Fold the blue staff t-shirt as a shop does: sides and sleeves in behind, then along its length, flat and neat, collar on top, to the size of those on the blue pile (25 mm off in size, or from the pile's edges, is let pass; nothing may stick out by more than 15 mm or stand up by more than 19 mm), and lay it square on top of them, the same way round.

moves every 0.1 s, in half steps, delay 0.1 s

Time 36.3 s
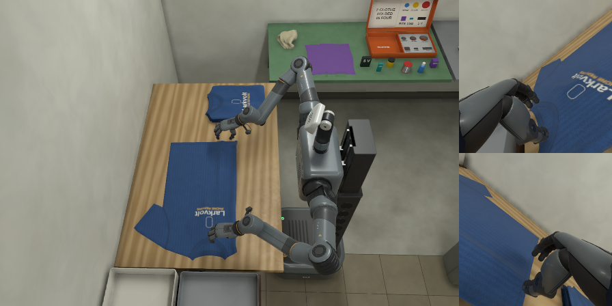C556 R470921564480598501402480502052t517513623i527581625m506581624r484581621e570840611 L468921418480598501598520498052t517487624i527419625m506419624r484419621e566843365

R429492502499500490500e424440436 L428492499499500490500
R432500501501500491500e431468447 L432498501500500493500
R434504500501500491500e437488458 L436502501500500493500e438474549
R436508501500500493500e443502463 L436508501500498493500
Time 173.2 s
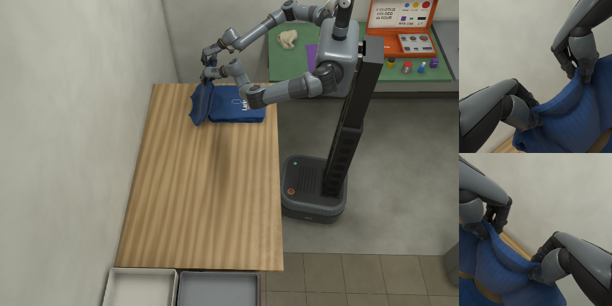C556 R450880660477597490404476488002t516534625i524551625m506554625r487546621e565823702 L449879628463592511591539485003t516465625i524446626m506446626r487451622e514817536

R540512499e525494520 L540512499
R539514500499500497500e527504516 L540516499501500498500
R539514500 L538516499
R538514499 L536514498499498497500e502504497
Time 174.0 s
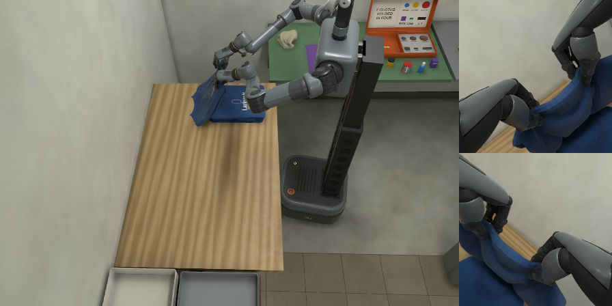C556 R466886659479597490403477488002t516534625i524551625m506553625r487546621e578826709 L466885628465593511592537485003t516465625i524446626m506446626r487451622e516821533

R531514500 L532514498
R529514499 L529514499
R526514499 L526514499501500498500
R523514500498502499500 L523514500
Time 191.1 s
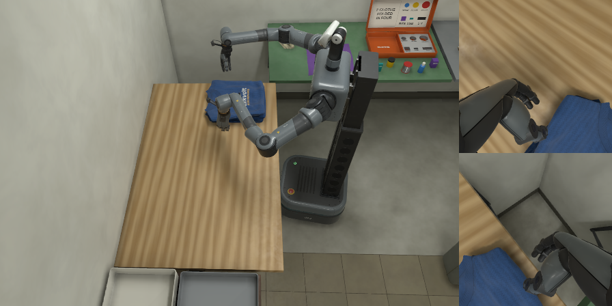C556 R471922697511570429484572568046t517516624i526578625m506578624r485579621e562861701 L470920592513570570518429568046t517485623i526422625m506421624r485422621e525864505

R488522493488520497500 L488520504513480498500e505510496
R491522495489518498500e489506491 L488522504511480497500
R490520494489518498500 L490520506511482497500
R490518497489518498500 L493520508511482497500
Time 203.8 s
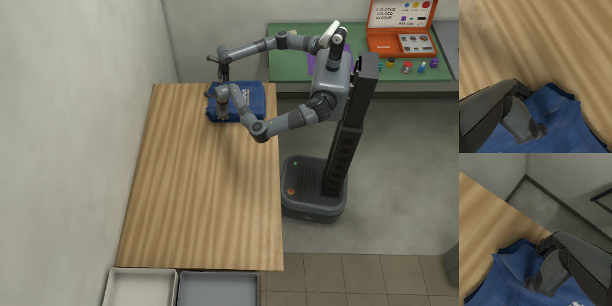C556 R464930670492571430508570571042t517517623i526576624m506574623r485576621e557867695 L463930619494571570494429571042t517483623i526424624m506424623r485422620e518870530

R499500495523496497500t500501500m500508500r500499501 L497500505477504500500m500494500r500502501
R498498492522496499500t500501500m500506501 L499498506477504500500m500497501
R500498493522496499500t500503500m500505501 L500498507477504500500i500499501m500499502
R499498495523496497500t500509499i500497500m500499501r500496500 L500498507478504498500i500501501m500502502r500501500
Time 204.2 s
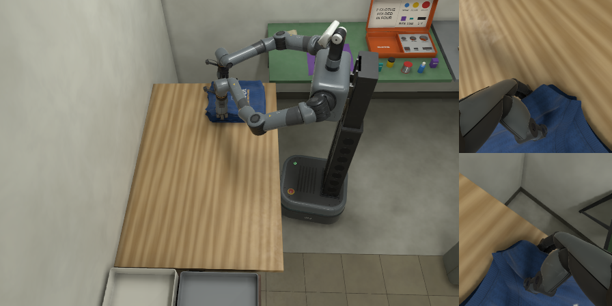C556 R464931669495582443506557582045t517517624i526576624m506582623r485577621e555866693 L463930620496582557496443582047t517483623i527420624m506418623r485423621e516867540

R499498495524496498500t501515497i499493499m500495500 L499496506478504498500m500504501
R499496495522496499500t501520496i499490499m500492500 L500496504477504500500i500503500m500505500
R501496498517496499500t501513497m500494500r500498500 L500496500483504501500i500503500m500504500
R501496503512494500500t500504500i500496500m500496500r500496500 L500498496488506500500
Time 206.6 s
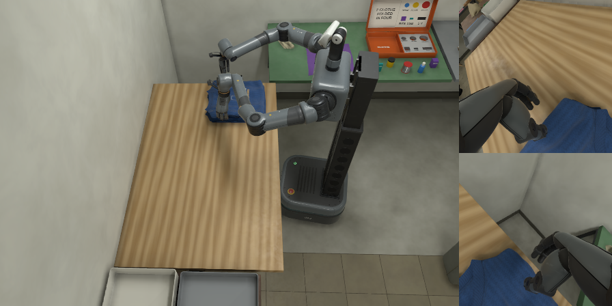C556 R469917685506593463485537592041t517518623i526576625m506576625r485576621e559857701 L468916604507593537517462591042t517483623i526424625m506424625r485424621e514857532

R500500500
hold
hold
L502500501
hold
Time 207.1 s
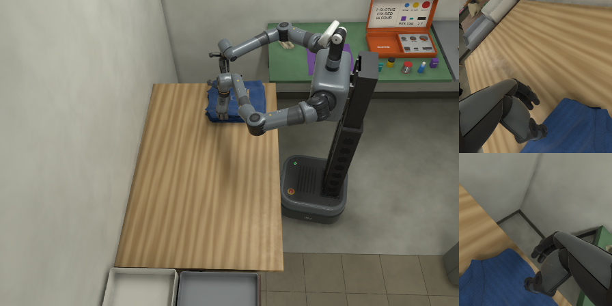C556 R469917685506593463485537592041t517518623i526576625m506576625r485576621e559857701 L468917604507593537517462591042t517483623i526424625m506424625r485424621e514857532

hold
hold
R500502507494502499500t500497500i500503500m500503500r500503500 L499502495505498499500t500502500i500498500m500498500r500498500
R500506516488504500500 L497506489512496500500
R499510521484506500500 L496510484514492499500m500498500r500498500
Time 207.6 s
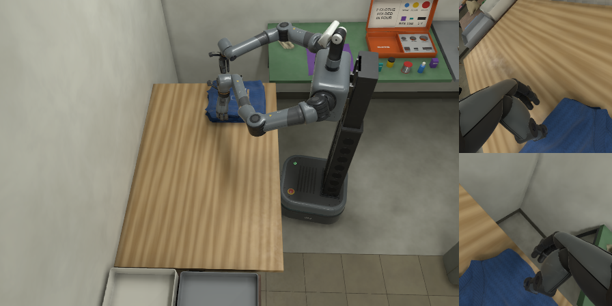C556 R469918686506592460487540591044t517517623i526577625m506577625r485577621e559857701 L468917604507592540516460590043t517483623i526423625m506423625r485423621e514858531

R499512521482508499500 L497510482517490499500
R498514520482510499500 L499512483520492498500
R499516518479510499500 L498514485522490499500
R498518515479510499500 L497518486523488497500
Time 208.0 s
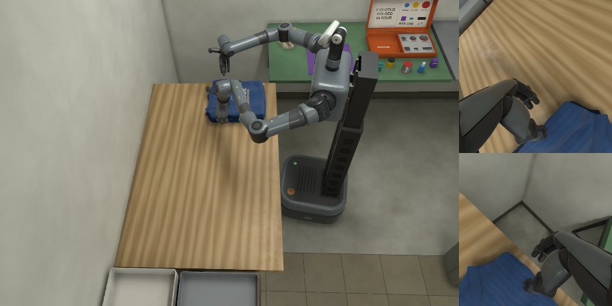C556 R468921690504586448493552585047t517515623i526579625m506579625r485579621e560858701 L467919601504585552510448585046t517484623i526422624m506422625r485422621e516860523

R498518515477512500500 L497520489523488497500
R498520511475512499500 L499520490524490498500
R499522509475512499500 L501522491524488498500
R499522506477512500500 L500522496524488498500
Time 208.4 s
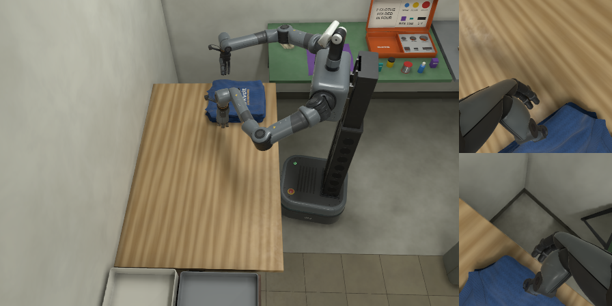C556 R468925692499575434500566575047t517515623i526579625m506579625r485579621e560861700 L466923599500575566503434575046t517484623i526422624m506422625r485422621e520865515

R500524504478512498500 L501524498524490498500e519516472
R500526500479510499500 L501526503522492499500
R498528492480508502500 L499528506519492500500
R498528487482506503500 L497526512518492501500
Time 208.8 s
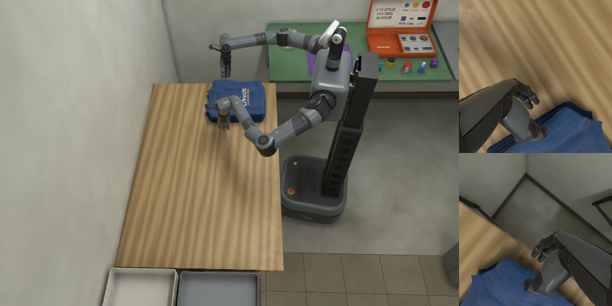C556 R467930692493563422506578563047t517515623i526579625m506579625r485579621e559864698 L466928599495563578497422563046t517484623i526422624m506422625r485422621e524869509

R498526485485506502500 L499522518516494500500
R497520482487506502500 L499518521513496501500
R497514477490504501500 L498514522511496502500
R499510474493502500500 L500510523
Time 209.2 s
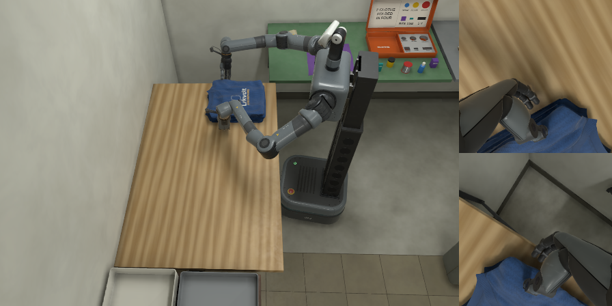C556 R466934688489554416507584553047t517515623i526579625m506579625r485579621e559868696 L465933604492554584495416553046t517484623i526422624m506422625r485422621e527873509

R499506474e502500504 L500506523504500500500
R500502484 L501502517
L500500507500500500500
hold
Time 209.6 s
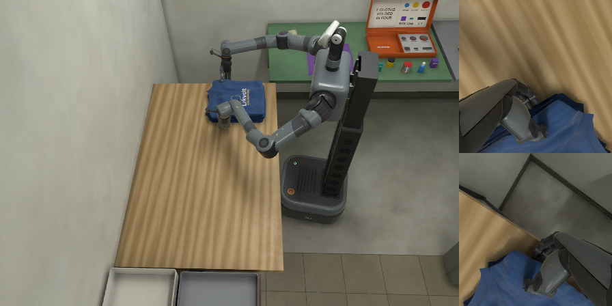C556 R466935683488552415507586551047t517515623i526579625m506579625r485579621e559868696 L465934608491551586495414551046t517484623i526422624m506422625r485422621e526876511

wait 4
L499500497
hold
hold
hold
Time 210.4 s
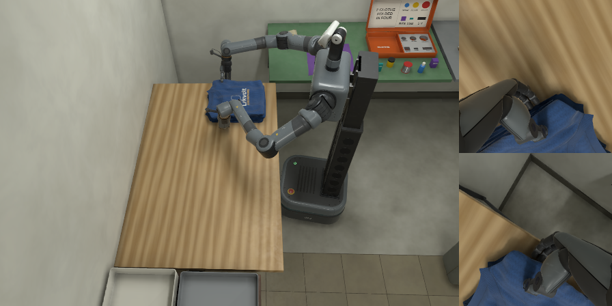C556 R466935684488552415507586551047t517515623i526579625m506579625r485579621e559868696 L465934608491552585495414551046t517484623i526422624m506422625r485422621e526876511

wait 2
Rt500506500i499494500m500495500r500495500 Lt500495500i500505500m500505500r500505500
hold
Ri499494500m500495500r500495500 Lt500495500m500505500r500505500
Rt500504500i499494500m500494500r500494500 Lt500496500i500504500m500505500r500505500
Rt500503500i499494500m500495500r500495500 Lt500496500i500504500m500505500r500505500
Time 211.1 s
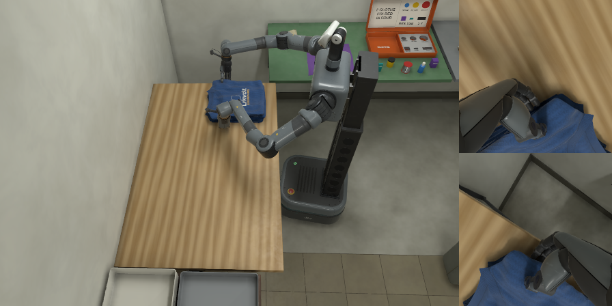C556 R466935683488552415507586551036t517520623i526572625m506574625r485574621e559868696 L465934608491552585495414551036t517480624i526427624m506427625r485427621e526876511

Rt500503500i499494500m500494500r500494500 Li500504500m500505500r500505500
Rt500503500i499493500m500494500r500494500 Lt500496500i500504500m500505500r500505500
Rt500504500i499493500m500494500r501494500 Lt500496500i500504500m500506500r500505500
Rt500504500i499493499m500494499r501494500 Lt500496500i500504500m500506500r500505500
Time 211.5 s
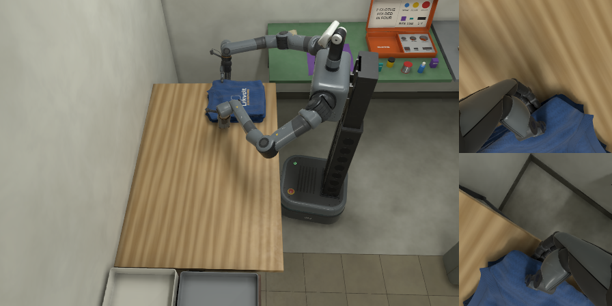C556 R466935683488552415507586551025t517524623i525564625m506566625r486566621e559868696 L465934607491552585495414551027t517476624i525432624m506432625r486433621e526876511

Rt500504500i499493499m500494499r501494500 Lt500496500i500504500m500506500r500505500
Rt500504500i499494500m500495500r501494500 Lt500496500i500504500m500506500r500505500
Rt500504500m500496500r501494500 Lt500495500i500504500m500506500r500505500
Rt500505500i500495500m500496500r501494500 Lt500495500i500504500m500506500r500505500
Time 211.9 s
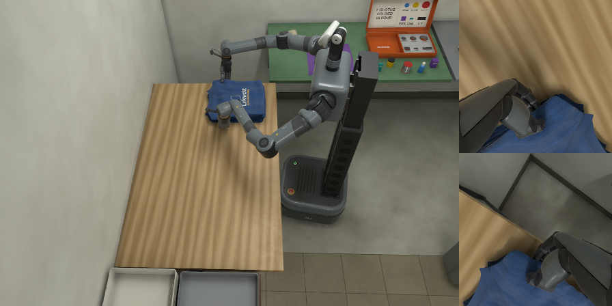C556 R466935684488552415507586551013t517528624i524557625m506559624r486559621e559868696 L465934608491552585495414551016t517471624i525437625m506440625r486439621e526876511

Rt500505500i499494500m500495500r501494500 Lt500495500i500505500m500506499r500505500
Rt500505500i499494499m500495500r501494499 Lt500495500i500505500m500506499r500506500
Rt500506500i499494499m500495500r501494499 Lt500495500i500505500m500506500r500506500
Rt500506500m500495500r500495500 Lt500495500i500505500m500505500r501506500
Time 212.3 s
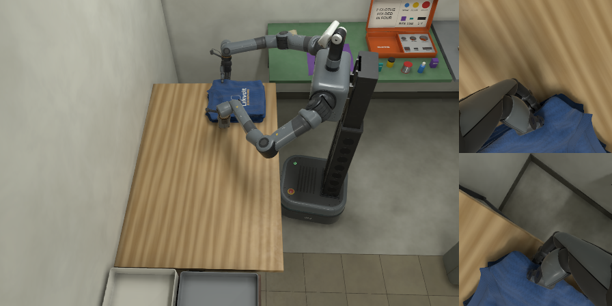C556 R466935684488552415507586551004t517532624i524551625m506554625r487551621e559868696 L465934608491551585495414551005t517466624i524442625m506447625r487446621e526876511

Rt500507500m500495500 Lt500494500i500505500m500506500r501506500
Rt500505499i500498500m500499500 Lt500492499i499506500
Rt501516495i499491497m500496498 Lt500496499i499507499
Rt503527490i499484494m500492496 Lt500493498i500506499m500504498
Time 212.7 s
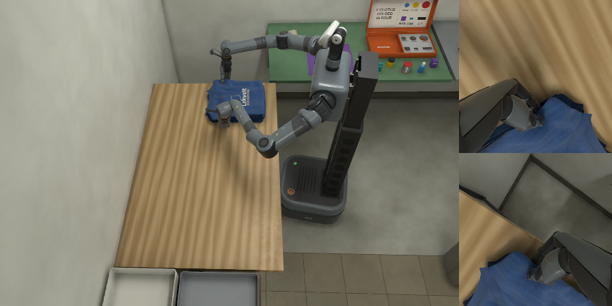C556 R466935684488552415507586551002t517533625i524551625m506552626r487548621e559868696 L465934608491551585495414551002t517466625i524446626m506449627r487452621e526876511

Rt504534485i498481491m500489494 Lt501482494i499509496m500507496
Lt503471490i499513494m500510495
Lt504463485i499517492m500512494
hold
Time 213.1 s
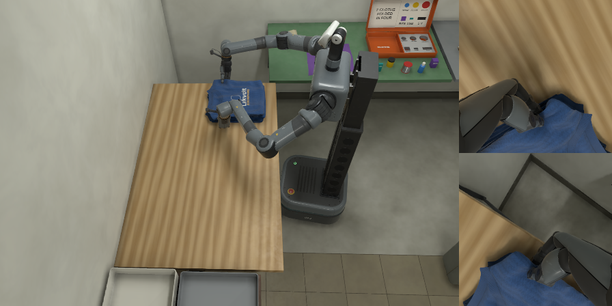C556 R466935684488552415507586551001t517534625i524551625m506552625r487548622e559868696 L465934608491551585495414551000t516466625i524450625m506449626r487453621e526876511

Lt505463484m500512493
L502498501
R500498500
hold
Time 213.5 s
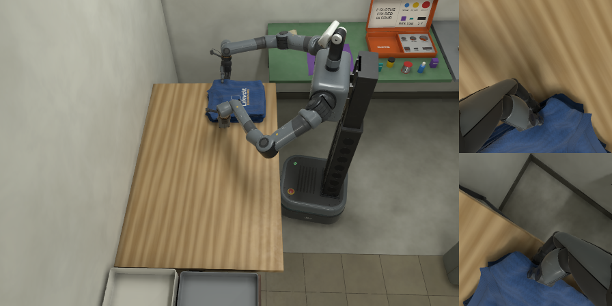C556 R466935683488552415507586551000t517534625i524551625m506552625r487548622e559868696 L465934608491551585495414551000t516464625i524448625m506448627r487453621e526876511

hold
R501498498 L499498502
hold
hold
R499498497
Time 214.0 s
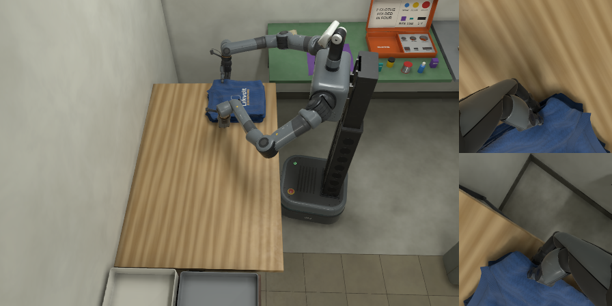C556 R466935683488552415507586551000t517534625i524551625m506552625r487548622e559868697 L465933608491551585495414551000t516464625i524448625m506448627r487453621e526876511

L501498503
hold
R501498498 L501498503
L500498504
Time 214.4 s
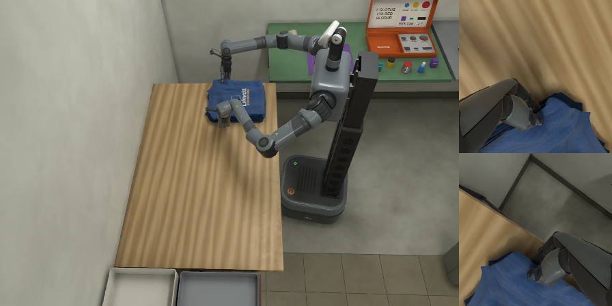C556 R466935683489552415507586551000t517534625i524551625m506552625r487548622e559868697 L465933608491552585495414551000t516464625i524448625m506448627r487453621e526876512

R501498498 L500498504
R499498497 L500498504
L501498503
hold
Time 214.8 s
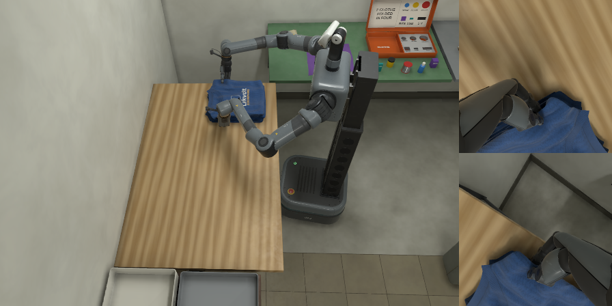C556 R466934682488552415507586551000t517534625i524551625m506552625r487548622e560868697 L465933609491552585495414551000t516464625i524448625m506448627r487453621e526876512

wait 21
R500494496 L500496504
R500490493 L500494507
R501490491 L501494510
R501492491 L501494510
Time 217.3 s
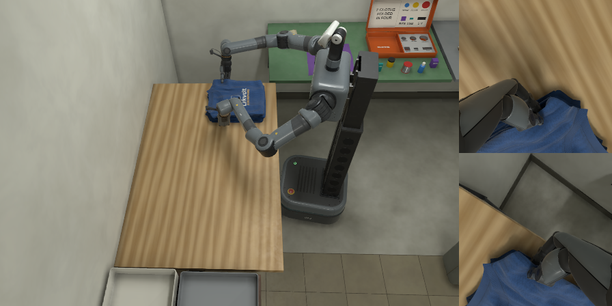C556 R466933682488552415507586551000t517534625i524551625m506552625r487548622e560868697 L465932610491552585495414551000t516464625i524448625m506448627r487453621e525875513

R502496489 L500496512
R501498487 L502498513
R500500484 L502500513
R500500481 L502500513
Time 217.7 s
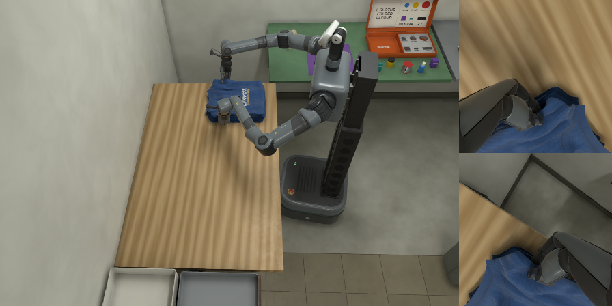C556 R466932679488552415507586551000t517534625i524551625m506552625r487548622e561868698 L465931612491551585495414551000t516464625i524448625m506448627r487453621e525876515

R501500479 L502500513
R502500478 L502500515
R502500478 L502500515
R502500478 L502500513
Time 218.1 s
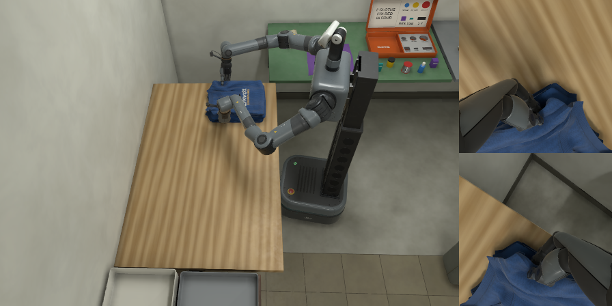C556 R467932675488552415507586551000t517534625i524551625m506552625r487548621e561868698 L466931615491551585495414551000t516464625i524448625m506448627r487453621e524876517

R501500479 L502502513
R502500480 L502502513e495496509
R502502480 L502500513
R500502484 L502498513
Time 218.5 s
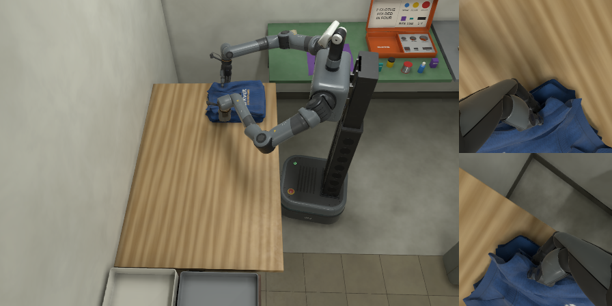C556 R467932671489552415507586551000t517534625i524551625m506552625r487548621e562869698 L466931618491551585495414551000t516464625i524448625m506448627r487453621e523876519

R500500484 L503500511
R501500487 L502500508
R501500491 L501500505
R501500494
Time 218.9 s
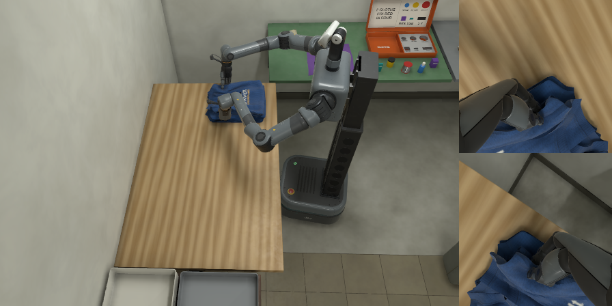C556 R467932668488552415507586551000t517534625i524551625m506552625r487548621e562870698 L466931620491552585495414551000t516464625i524448625m506448627r487453621e523876520

hold
R499500502 L500502500
R500502504 L498502499
R499502506 L499502497
